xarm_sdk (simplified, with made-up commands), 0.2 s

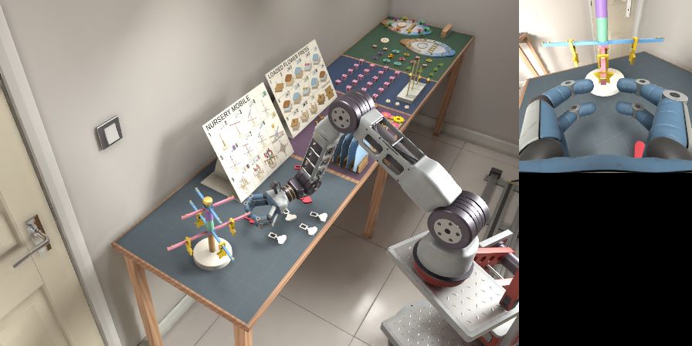R 681 -473 881, 97 8 -25, 8 -100 -1, 29, tips 18 -22 131, 18 23 131, -18 23 131, -18 -22 131. Base. Camera 1164 559 2047, -34 -68 -64, -89 45 0
arm.set_servo_cartesian([680.9, -473.5, 881.0, -178.3, -75.5, 2.7])
arm.set_gripper_position(195)
arm.move_thumb(18.3, -22.4, 130.8)
arm.move_index(18.4, 22.6, 130.7)
arm.move_middle(-18.4, 22.6, 130.7)
arm.move_ring(-18.4, -22.2, 130.7)
base.move(0.0, 0.0, 0.0)

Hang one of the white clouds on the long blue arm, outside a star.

arm.set_servo_cartesian([639.0, -472.4, 882.9, -156.2, -68.1, -14.8])
arm.set_gripper_position(197)
arm.move_thumb(18.3, -22.3, 130.9)
arm.move_index(18.4, 23.1, 130.6)
arm.move_middle(-18.4, 22.0, 130.9)
arm.move_ring(-18.4, -22.4, 130.8)
base.move(-0.1, 0.1, 0.0)
